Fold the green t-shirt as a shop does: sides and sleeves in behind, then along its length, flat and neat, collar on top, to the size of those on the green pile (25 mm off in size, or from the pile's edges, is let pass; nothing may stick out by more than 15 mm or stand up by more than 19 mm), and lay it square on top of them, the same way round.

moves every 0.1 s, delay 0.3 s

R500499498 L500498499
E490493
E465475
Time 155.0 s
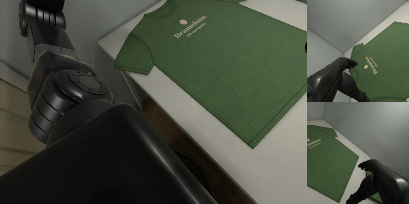C563 R549526288500600500577500564096t515488623i521606624m504606625r487607622l472604602e585486215 L492546373500600500423500436096t515512623i521394624m504394625r487393622l472396602e418548340 E551557

R500499499 E434453
E410437
E406433
E424446
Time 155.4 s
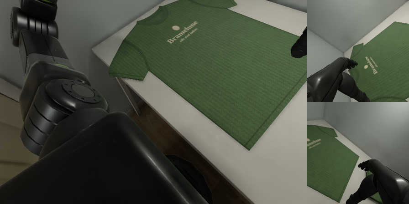C559 R542527292500600500569500573096t515488623i521606624m504606625r487607622l472604602e587487223 L476547369500600500431500427096t515512623i521394624m504394625r487393622l472396602e405549328 E544552

E454468
hold
hold
L501499499
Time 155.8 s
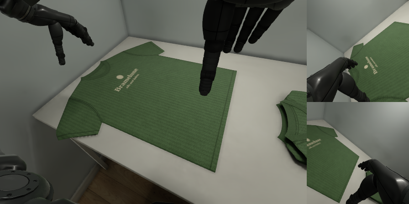C548 R519531298500600500540500591096t515488623i521606624m504606625r487607622l472604602e584491248 L430551348500600500460500409096t515512623i521394624m504394625r487393622l472396602e378553286 E524538

hold
hold
hold
E495500
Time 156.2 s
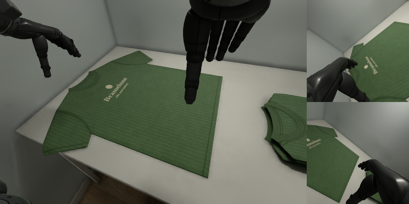C547 R517532298500600500538500592096t515488623i521606624m504606625r487607622l472604602e583491250 L427551346500600500462500407096t515512623i521394624m504394625r487393622l472396602e376554282 E523537

E476500
E444500
E410500
E385500
E373500
E377500
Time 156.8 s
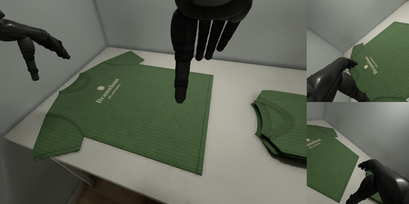C547 R507531299500600500525500597096t515488623i521606624m504606625r487607622l472604602e579491261 L411551335500600500475500403096t515512623i521394624m504394625r487393622l472396602e370554265 E515537

E396500
E429500
hold
hold
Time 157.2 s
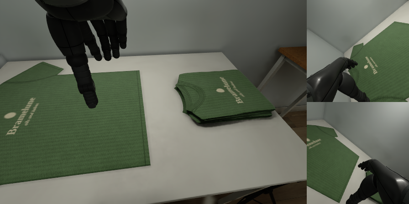C547 R470531293500600500474500597096t515488623i521606624m504606625r487607622l472604602e551491295 L369551277500600500526500403096t515512623i521394624m504394625r487393622l472396602e368554195 E485537

hold
hold
hold
hold
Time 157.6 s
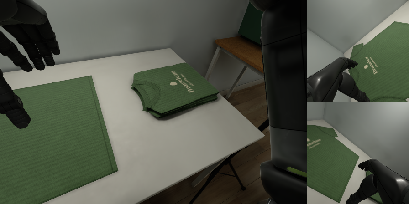C547 R458532286500600500457500590096t515488623i521606624m504606625r487607622l472604602e538491303 L362551252500600500543500410096t515512623i521394624m504394625r487393622l472396602e375554172 E474537

hold
R502496499e497501502 L502495500
R502489498e494500504 L502488499e502487495
R502480497501500501500e493496505 L502478498501500501500e504473490
R503474498e493491503 L502472498e505465489
R503470498e493489502 L502468499e500477503
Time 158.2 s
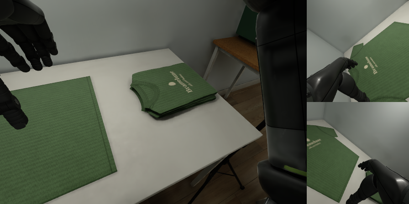C546 R458531286500600500457500590096t515488623i521606624m504606625r487607622l472604602e537493305 L362551252500600500543500410096t515512623i521394624m504394625r487393622l472396602e376553171 E474537

R502472500e494488500 L501470500e498485511
R500477501e495488499 L501476503e498487510
R500480502e496489499 L501481502e500485504
R501481501e495489500 L501481501e501485503
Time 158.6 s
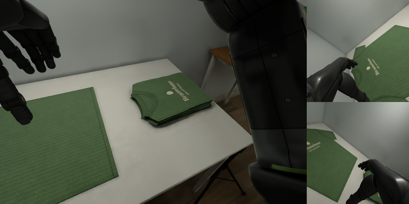C544 R455531291499600501456499590096t515488623i521606624m504606625r487607622l472604602e532500312 L359551257500600501543501410096t515512623i521394624m504394625r487393622l472396602e373554177 E474537

R501480500e495489500 L501479501e501483503
R501480501e493491501 L501478501e501481503
R501484501499500500500e492494503 L501483501e502480498
R501492502e492501504 L501492501499500500500e502485495
